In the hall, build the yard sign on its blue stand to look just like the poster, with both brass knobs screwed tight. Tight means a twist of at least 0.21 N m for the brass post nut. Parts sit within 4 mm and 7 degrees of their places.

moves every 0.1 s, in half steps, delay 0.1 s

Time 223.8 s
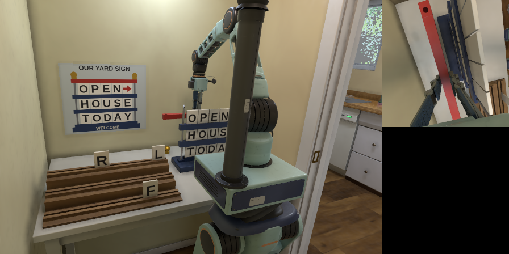C517 R516575563500600500540500409024e544474487

R580430511500502500500
R578440501
R576446495
R576452489
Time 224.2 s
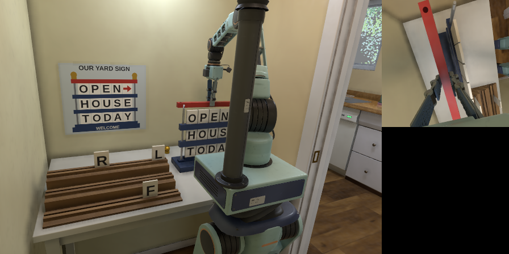C517 R535560564499600500540501408024e553469480

R576456487
R560466488
R540476492
R520488497
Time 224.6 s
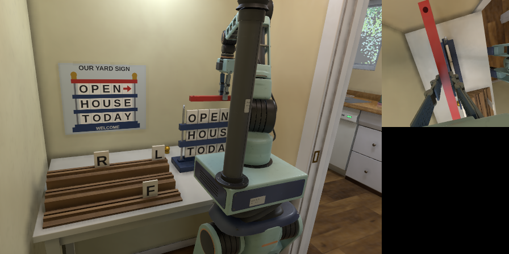C517 R548553562499600500540501408024e556467476

hold
hold
hold
hold
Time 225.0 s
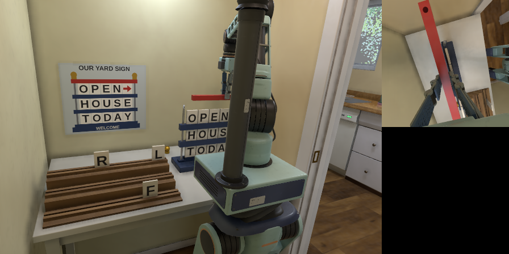C517 R549552562500600500540500408024e557466476

R500498500
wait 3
R483500485
R467500471
R459500462500498498500
